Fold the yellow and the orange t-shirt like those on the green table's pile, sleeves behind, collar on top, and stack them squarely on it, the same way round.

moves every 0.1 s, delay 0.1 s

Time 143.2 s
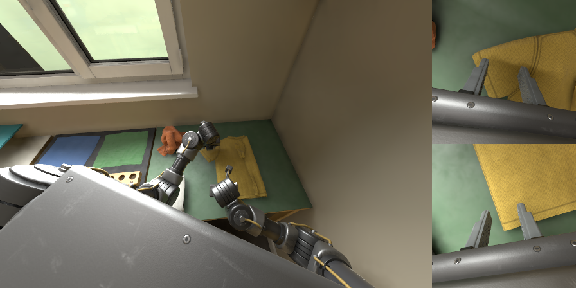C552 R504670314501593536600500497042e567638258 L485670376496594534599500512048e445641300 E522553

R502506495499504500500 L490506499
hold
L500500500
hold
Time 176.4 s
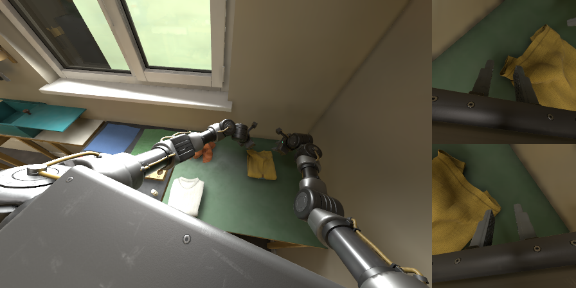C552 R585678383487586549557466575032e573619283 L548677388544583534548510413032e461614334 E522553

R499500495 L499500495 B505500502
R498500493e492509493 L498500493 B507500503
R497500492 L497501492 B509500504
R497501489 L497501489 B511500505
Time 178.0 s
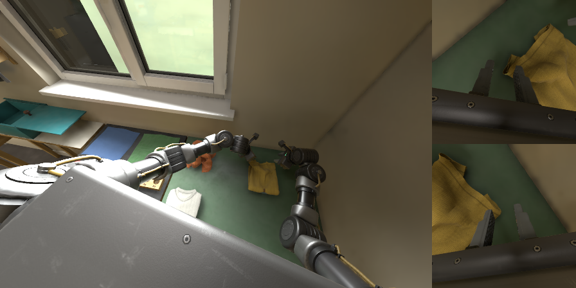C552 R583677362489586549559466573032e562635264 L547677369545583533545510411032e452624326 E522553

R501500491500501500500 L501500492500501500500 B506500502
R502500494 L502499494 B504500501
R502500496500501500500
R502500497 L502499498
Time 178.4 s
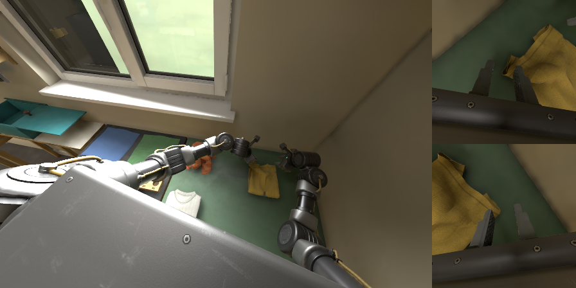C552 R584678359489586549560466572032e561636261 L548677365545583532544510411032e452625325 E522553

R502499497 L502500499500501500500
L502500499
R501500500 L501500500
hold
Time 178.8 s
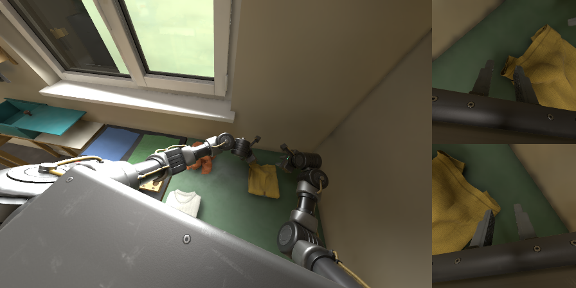C552 R584677358490586550561466572032e560637261 L548677365545583532543510411032e453625325 E522553

hold
hold
R499501500498499499506 L500501500499501500506
R499503501495498499500 L501503500499503501500
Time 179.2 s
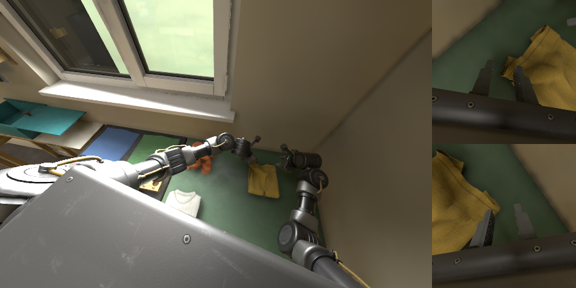C552 R584678358490586549561466572032e561636261 L549677365545583532543510410032e453625325 E522553

R498505502493496498500 L501505500498505501500
R498506502491495498500 L501506500498505502500
R498507501490495497500 L501507500497506502500
R497507501489495497500 L502507499497507502500
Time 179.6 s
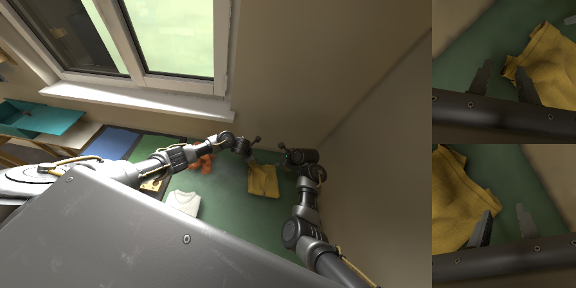C552 R584680359490591540556472578038e564635264 L549679365545585527538509408038e454624326 E522553

R497508502488494497500 L501508500496508502500
R497508503487493498500 L502508500496508501500
R498509502487493498500 L502508500496508501500
R498508501488493498500 L501508500497507501500
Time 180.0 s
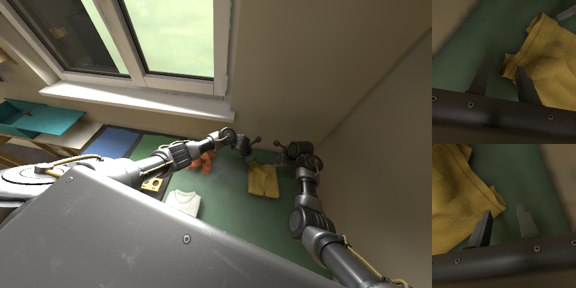C552 R583683360490597523548484586038e569630271 L550682365546587517527505404038e458621328 E522553

R498507501489494498500 L501506500497506501500
R498506501490495499500 L501505499497506501500
R498505501492496499500 L501504500498505500500
R498504501494497499500 L501504500498504500500
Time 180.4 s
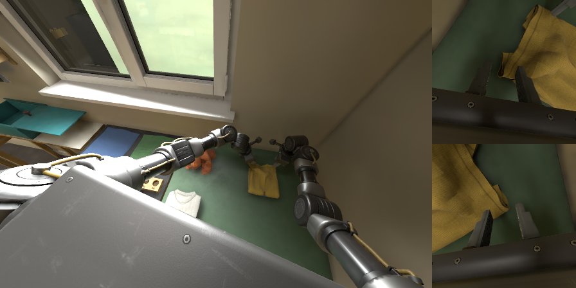C552 R582686360491599508541496591038e573622280 L550685365546588510519501402038e461618330 E522553

R499502501496498499500 L500503500
hold
hold
hold
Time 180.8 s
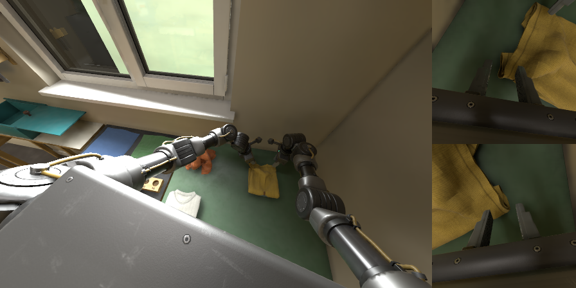C552 R582687360492600503539500592038e574618284 L550686365547588507516500401038e462617331 E522553

R500503499 L500503500
R500506500 L500506500
R500509500 L500509500
R501510501 L501510500
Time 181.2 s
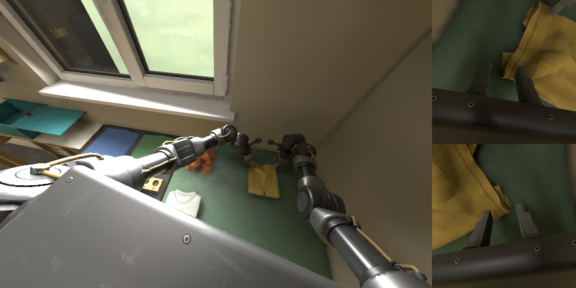C552 R582688360492600503539500592038e574618284 L550687365547588508517500401038e463617331 E522553

R500512500 L501512500
R500513500 L501513500
R500513500 L500513500
R501511500 L500512501
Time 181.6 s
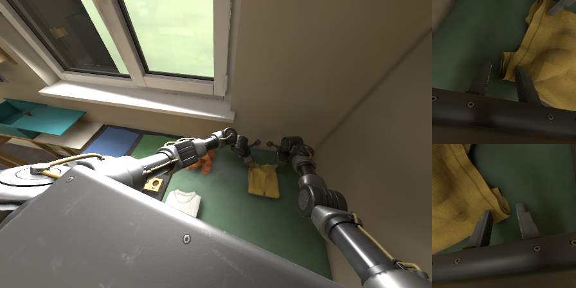C552 R582693360492600503539500592038e575616286 L551692365547588507516500401038e464617330 E522553

R500509500 L500510501
R500508500 L501508500
R500505500
hold
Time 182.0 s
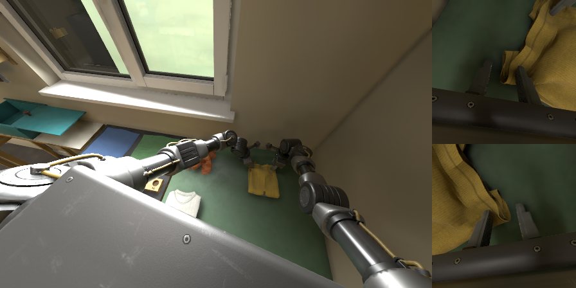C552 R582697360492600503539500592038e576614287 L551696365547588507517500401038e466617329 E522553

L500501500
hold
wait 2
R499501498500500500492 L500500498500501500492
R498501497 L501500497
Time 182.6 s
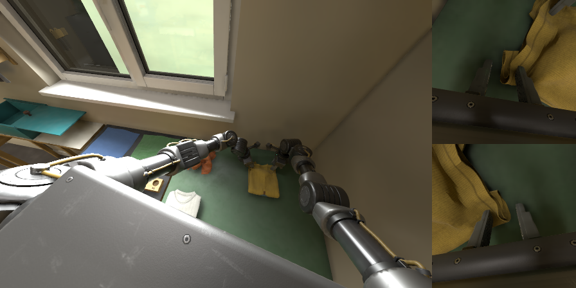C552 R582697361492600503539500592038e576614288 L551696365547588507516500401038e467617329 E522553

R499501497 L501501497
hold
R500501499
hold
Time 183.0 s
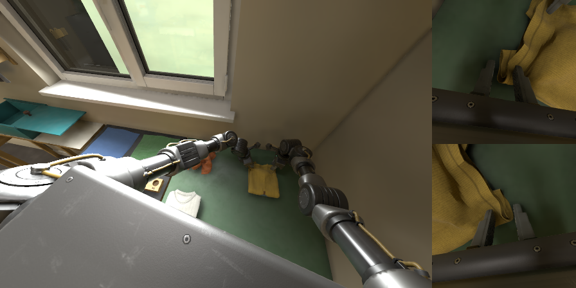C552 R582697360492600503539500592030e576615287 L551696365547588507516500401030e466618329 E522553

hold
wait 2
R499501498500500500491 L500500498500500500491
R499501496 L501500496
R499501497
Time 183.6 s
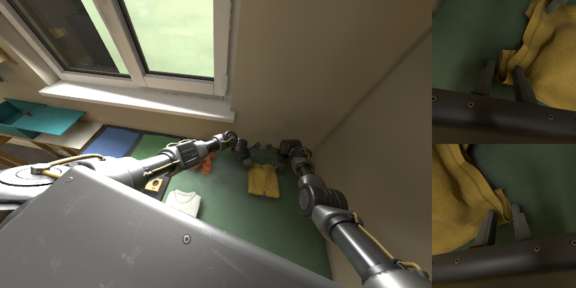C552 R581697359492600503539500592021e576616286 L551696364547588507516500401029e466618328 E522553

hold
hold
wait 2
R499501498500500500492 L500500498501499501492
R498501496 L501500496
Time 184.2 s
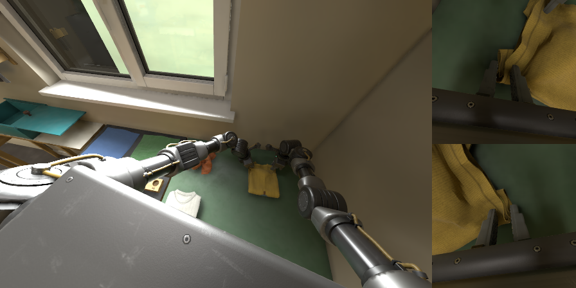C552 R581697359492600503539500592021e575617285 L551696363547588507516500401021e466618328 E522553

R498501496500500500491 L501501496500500500491
hold
R500501500
hold
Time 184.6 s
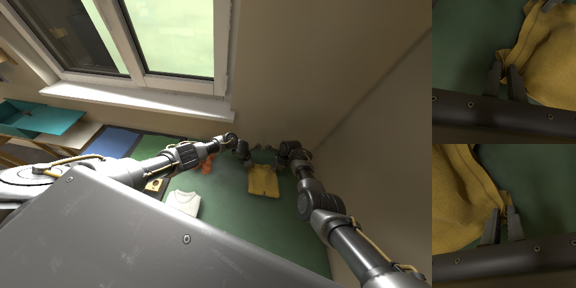C552 R581697358492600503539500592012e575619284 L551696362546588508516500401012e465619328 E522553

hold
hold
hold
R499501499500500500494 L500500499500500500494
R499501497500500500494 L500500497500500500494
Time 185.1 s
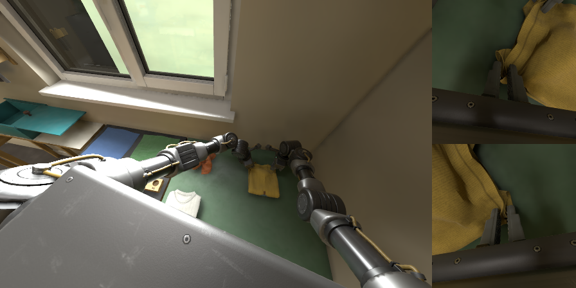C552 R581697358492600503539500592012e575619284 L551696362546588507516500401012e465619328 E522553

R499501497500500500495
hold
L500501500
hold
hold
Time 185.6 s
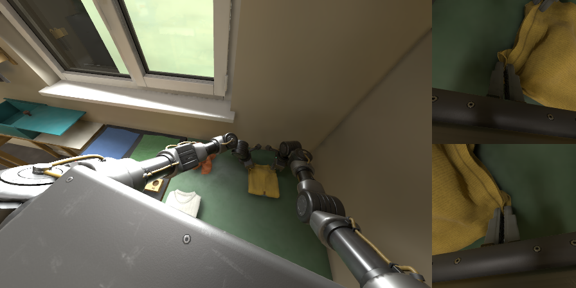C552 R580697357492600503539500592004e575620282 L551696361547588507516500401004e465620327 E522553

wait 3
R500495499501500498500 L500495499501500500500
R500490498502500497500 L499489499
R499485497503500495500 L499484498502499499500
R499483497503500495500 L498483497502499499500
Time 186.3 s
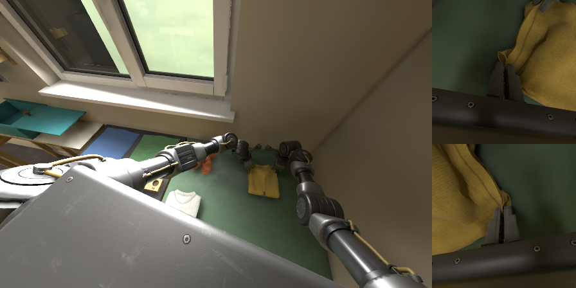C552 R580695356494600504539498592004e574622280 L551694361546588508516501401004e463620327 E522553

R499482496503500494500 L498482495502500499500
R500483495503500495500 L498482496502500499500
R499482493503500495500 L498481495503499499500
R499481492504500495500 L498481493503499499500
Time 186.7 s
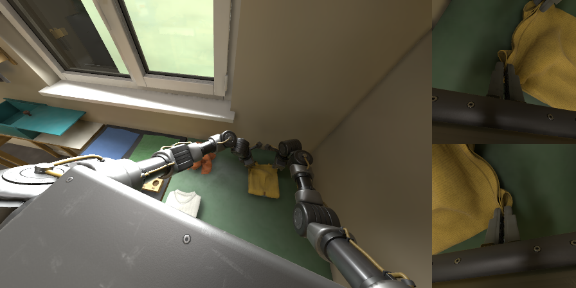C552 R580688355501600509539491592004e572627274 L550687360548587511517503401004e459621327 E522553

R499480490505500494500 L497480491503499499500
R498479487506500495500 L497478488503500498500
R497477483507500495500 L497477483503500498500
R496476478508500496500 L496476479504499498500
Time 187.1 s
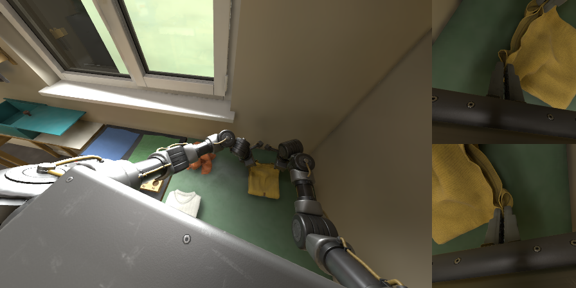C552 R580680351509598515538483591004e571632267 L550679356549586515518507402004e454624326 E522553

R495476473509500496500 L495476474505499498500
R495477469509500496500 L494476470505499498500e489509492
R495480471508500496500 L495480472504499498500e492507493
R496485478506500497500 L496485479e496506493
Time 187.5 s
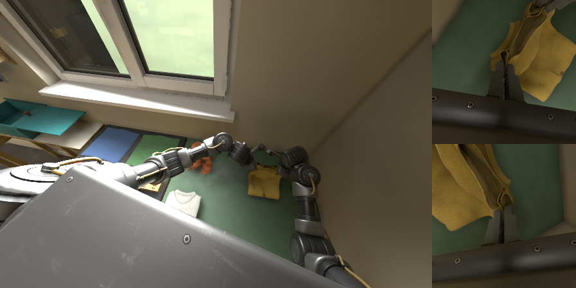C552 R578671341514595527536470588004e569640253 L548670347551583521520513403004e450627323 E522553

R499495491 L498495491e498503496
R501505503499500500500 L500504503499500500500
R503515514495500501500 L502516514496501501500
R504521520493500502500 L503522521495502501500
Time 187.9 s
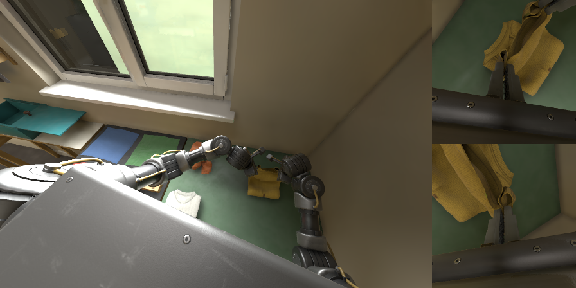C552 R577668337517593531536465586004e569642248 L547667342552582523520514403004e448628322 E522553

R504524522491501502500 L503524522494502502500
R504524519491501502500 L502524519494502502500
R503522514492500503500 L502521514494501501500
R503519510492500504500 L501520511495501501500
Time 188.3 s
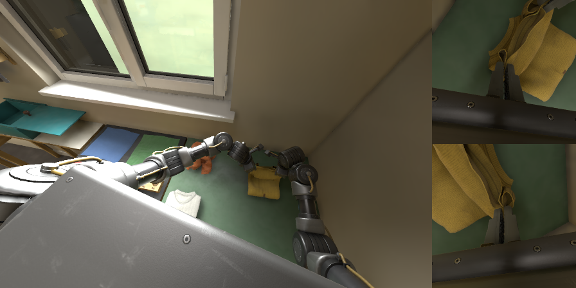C552 R579677344514597521537475590004e571637257 L548676349550585515518507402004e451626324 E522553

R502518508493500505500 L501518508495501502500
R502517507493500505500 L501517506495501502500
R502517505493500506500 L501516506495501501500
R502515505493500506500 L500516504496501501500
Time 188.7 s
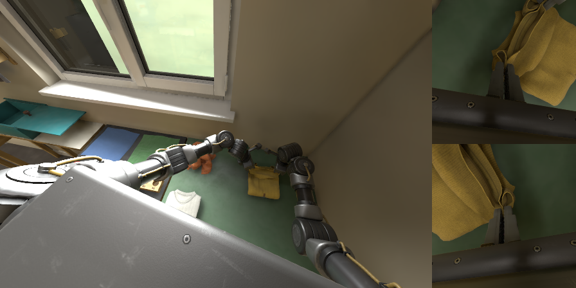C552 R580685347508599510538487592004e571633266 L548683353549587508516500401004e455624326 E522553

R501514504493500506500 L500514503496501501500
R500512503494500506500 L500513502496501501500
R500508502496500504500 L500508502
hold
